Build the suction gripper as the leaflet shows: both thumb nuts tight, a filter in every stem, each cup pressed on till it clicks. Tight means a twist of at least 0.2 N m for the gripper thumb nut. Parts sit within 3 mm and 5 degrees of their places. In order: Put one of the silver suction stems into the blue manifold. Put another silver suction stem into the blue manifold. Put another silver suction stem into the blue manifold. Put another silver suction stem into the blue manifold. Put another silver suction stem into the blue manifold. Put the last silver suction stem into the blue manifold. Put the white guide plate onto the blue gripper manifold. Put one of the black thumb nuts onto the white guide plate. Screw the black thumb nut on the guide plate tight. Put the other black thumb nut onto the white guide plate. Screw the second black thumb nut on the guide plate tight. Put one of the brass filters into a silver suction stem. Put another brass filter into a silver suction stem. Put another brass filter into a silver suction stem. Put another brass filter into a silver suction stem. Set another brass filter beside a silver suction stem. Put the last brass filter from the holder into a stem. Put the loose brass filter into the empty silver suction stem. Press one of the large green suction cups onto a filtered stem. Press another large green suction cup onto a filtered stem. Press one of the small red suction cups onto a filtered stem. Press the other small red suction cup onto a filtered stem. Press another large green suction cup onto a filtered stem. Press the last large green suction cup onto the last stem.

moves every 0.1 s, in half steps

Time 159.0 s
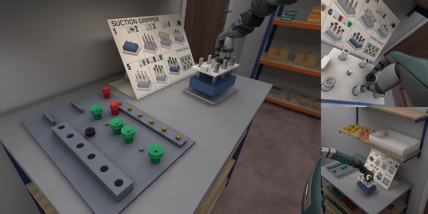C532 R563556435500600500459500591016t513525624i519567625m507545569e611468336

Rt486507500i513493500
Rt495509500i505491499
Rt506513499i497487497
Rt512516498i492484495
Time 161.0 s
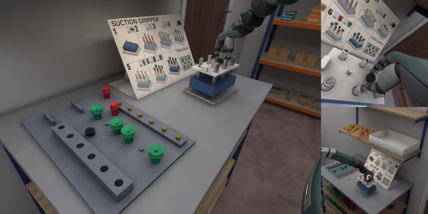C532 R563556435500600500459500591015t510525625i523566625m507545569e611468336

Rt491508500i508492500
Rt502512499i500489498
Rt510515498i493485496
Rt512516497i491484494
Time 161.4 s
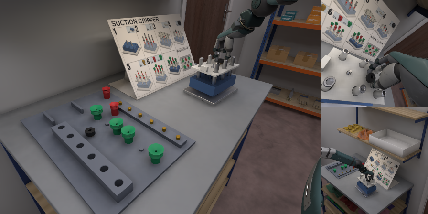C532 R563556435500600500459500591003t503534625i530558625m507545569e611468336

Rt514511499i493487496
Rt513511498i493487495
Rt514512497
Rt514513496i493486494
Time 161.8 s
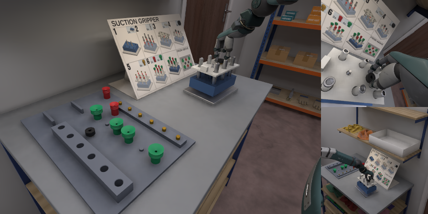C532 R563556435500600500459500591005t506532625i526560626m507545569e611468336

Rt514515495
Rt514516494i494485493
hold
Rt511519494
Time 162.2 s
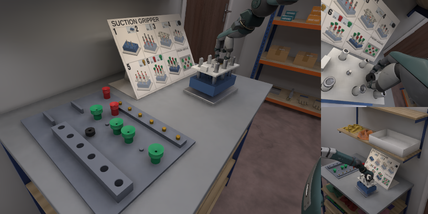C532 R563556435500600500459500591010t512528625i519563626m507545569e611468336

Ri499483494
Rt504499499i497502500
R500500500t504497499i498504500
Rt501497500i499504500
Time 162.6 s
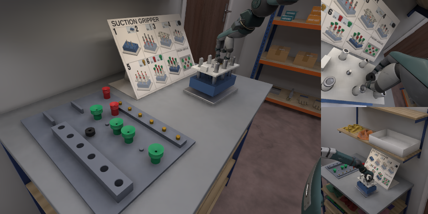C532 R563556435500600500459500591014t517526625i515565626m507545569e611468336

Rt495499500i505502500
Rt487502500i511499500
Rt484506500i515495500
Rt488507500i511493500
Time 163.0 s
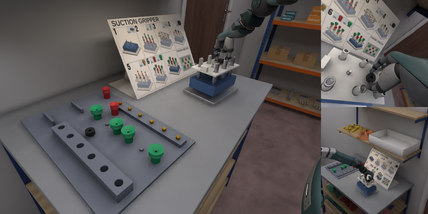C532 R563556435500600500459500591013t506527625i525565626m507545569e611468336

Rt497510500i503490499
Rt507514498i495486496
Rt512516497i492483494
Rt515511498i493486495
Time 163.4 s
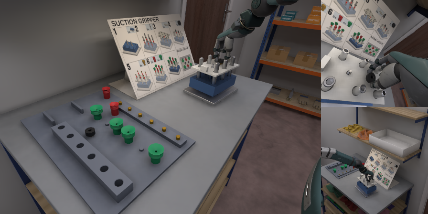C532 R563556435500600500459500591003t503534625i529558625m507545569e611468336

Ri493487495
Rt514511497i492487494
Rt514513496
Ri493486494
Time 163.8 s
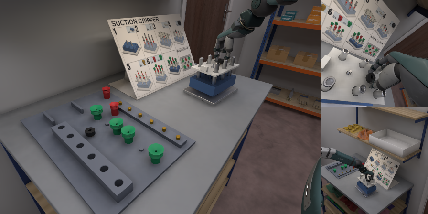C532 R563556435500600500459500591007t506531625i525560626m507545569e611468336

Rt514516495i494485494
Ri494484494
Rt513518494
Rt511519494
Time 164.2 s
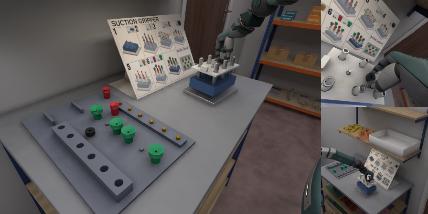C532 R563556435500600500459500591011t513528625i517563626m507545569e611468336

Rt505500499i499500500
Rt503497500i499503500
Rt502496499i499504499
Rt498498499i503503499
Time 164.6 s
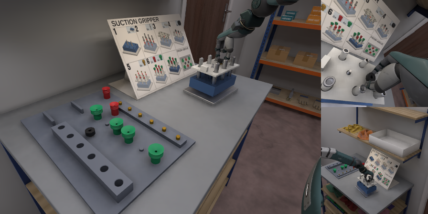C532 R563556435500600500459500591015t517525625i515566626m507545569e611468336

Rt490501500i509500500
Rt485505500i514496500
Rt485507500i513493500
Rt493509499i506492499
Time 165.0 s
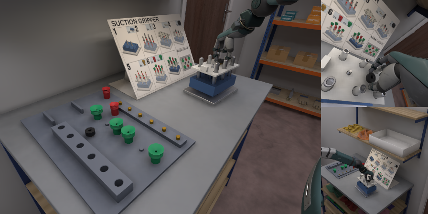C532 R563556435500600500459500591011t503528625i528564625m507545569e611468336

Rt504512499i498488498
Rt511516498i492484496
Rt515511499
Ri493487495
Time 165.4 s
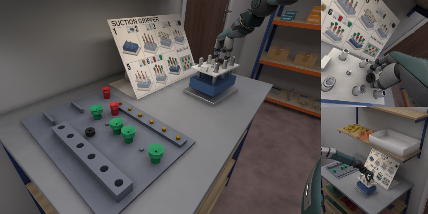C532 R563556435500600500459500591003t503534625i528559626m507545569e611468336

Rt514511498
Rt513513497i494486494
Rt512514495i493486493
Rt513515494i493485493
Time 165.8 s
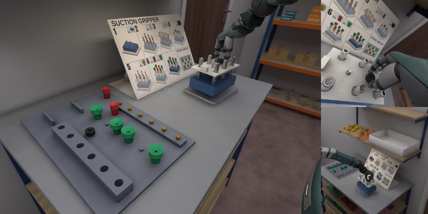C532 R563556435500600500459500591007t508531625i525561626m507545569e611468336

Ri494484493
Rt511518494i496483494
Rt509519494
Rt504501500i498500500
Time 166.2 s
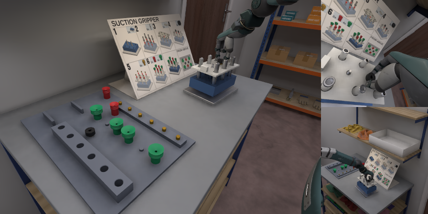C532 R563556435500600500459500591010t516529625i516563626m507545569e611468336

Rt502498500i499502500
Rt502496500i500504500
Rt500497499
Rt493499499i507502499
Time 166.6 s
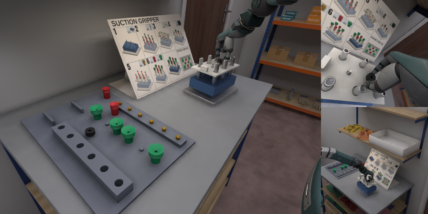C532 R563556435500600500459500591015t518525625i515566626m507545569e611468336

Rt486502500i512498500
Rt484506500i515494500
Rt490508500i510493500
Rt499511499i501490498
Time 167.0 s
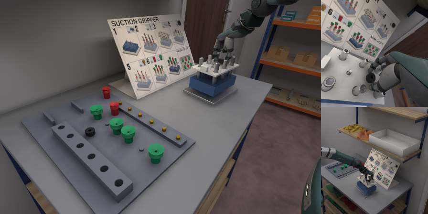C532 R563556435500600500459500591009t502529625i530562626m507545569e611468336

Rt509515498i494485496
Rt512516498i492483495
Rt514510499i493487496
hold
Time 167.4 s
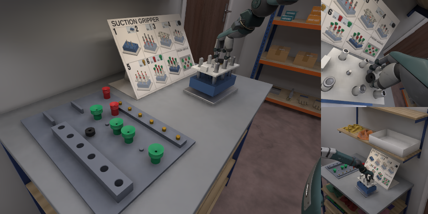C532 R563556435500600500459500591002t504534625i529557626m507545569e611468336

R500502500t513511497i492487494
Rt513513496
Rt514514495i493486493
Rt514516494i494485493
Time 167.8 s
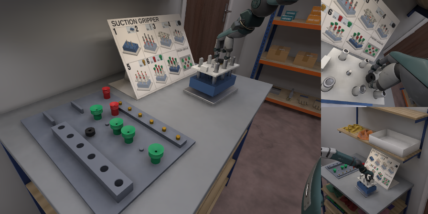C532 R563556435500600500459500591007t508531625i524560626m507545569e611468336

Ri494485493
Rt511518494i496484494
hold
Rt503500499i498501500
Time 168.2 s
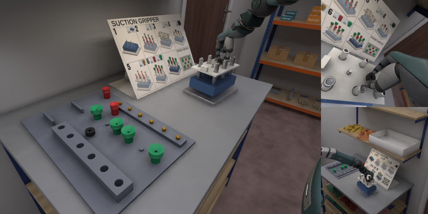C532 R563557435500600500459500591010t516528625i515563625m507545569e611468336

Rt502497499i499504500
Rt501496500i500504500
Rt496498500i504503500
Rt489501500i511500500
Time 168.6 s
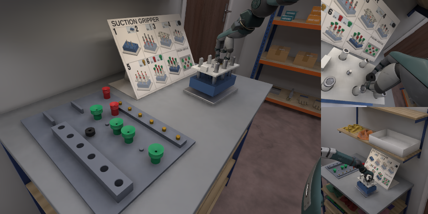C532 R563557435500600500459500591016t517525625i516567626m507545569e611468336

Rt484505500i514496500
Rt486507500i512493500
Rt495509500i504491499
Rt506513499i497487497
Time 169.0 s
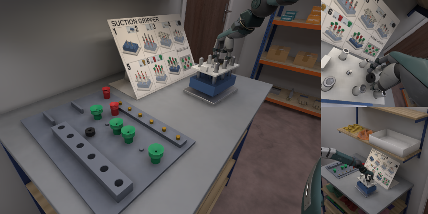C532 R563557435500600500459500591007t501531625i530561626m507545569e611468336

Rt512517498i492484495
Rt514511499
Rt514511498i493487495
Ri493487495
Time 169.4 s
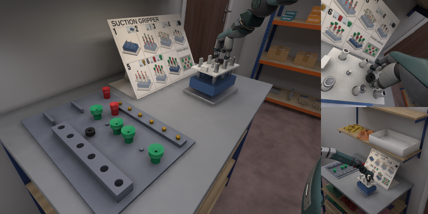C532 R563556435500600500459500591004t504533625i528559626m507545569e611468336

Rt514512496i493487494
Rt514514495
Ri494485494
Rt513517494
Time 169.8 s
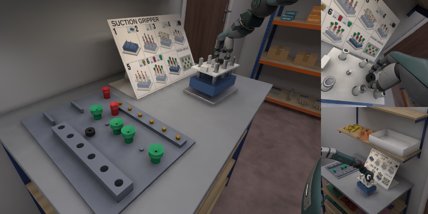C532 R563557435500600500459500591008t509530625i523561626m507545569e611468336

Rt512518494i495484494
Rt511519494
Rt506501500i496501500
Rt504498500i498503500
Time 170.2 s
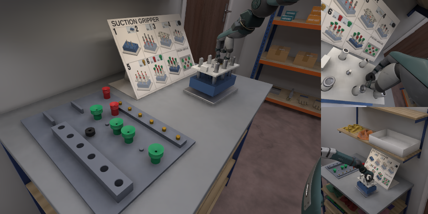C532 R563557435500600500459500591012t515527625i515563626m507545569e611468336

Rt503497500i499504500
Rt500498499i502503499
Rt492500499i508501499
Rt485504500i513497500
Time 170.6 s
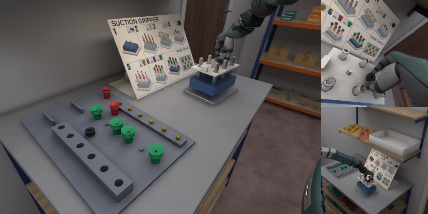C532 R563557435500600500459500591016t515525625i518567625m507545569e611468336

Rt484507500i514494500
Rt491508500i508492500
Rt502512499i500489498
Rt510515498i493485496
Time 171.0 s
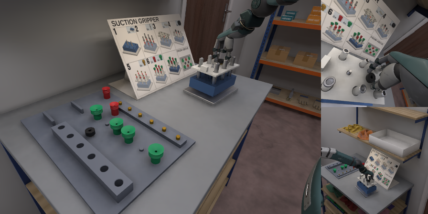C532 R563557435500600500459500591004t501533625i530559625m507545569e611468336

Rt513516497i492483494
Rt514511498i492487495
Rt515510498
Rt515511497i492486494
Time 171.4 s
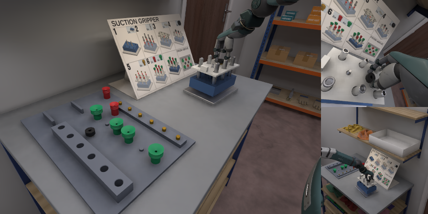C532 R563557435500600500459500591004t504533625i527560626m507545569e611468336

Ri494486494
Rt514515495i494485493
Rt513516494i494484493
Rt513517494
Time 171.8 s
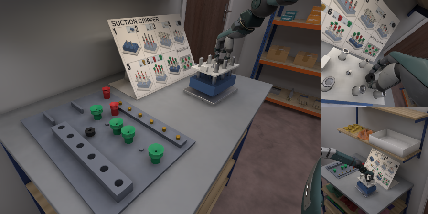C532 R563557435500600500459500591010t510529625i520563626m507545569e611468336

Ri498482494
Rt508519494
Rt502499499i499502500
Rt501496500i499504500
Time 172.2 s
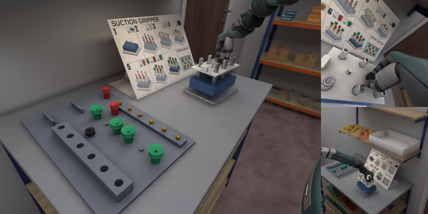C532 R563557435500600500459500591011t517528625i515563626m507545569e611468336

Rt500496500i500504500
Rt494498500i505502500
Rt488502500i512499500
Rt484506500i515495500
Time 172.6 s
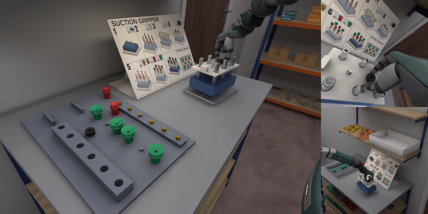C532 R563557435500600500459500591016t512525625i520567626m507545569e611468336

Rt488508500i511493500
Rt497510500i503490499
Rt507514498i495486496
Rt512516497i491484494
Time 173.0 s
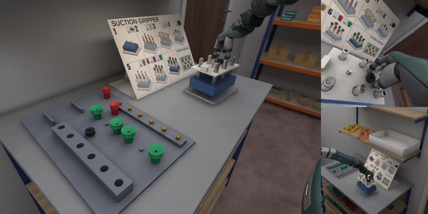C532 R563557435500600500459500591002t502534625i530558625m507545569e611468336

Rt514510498i493487495
R500500500i493488495
Rt514511498
Rt513512496i493487494
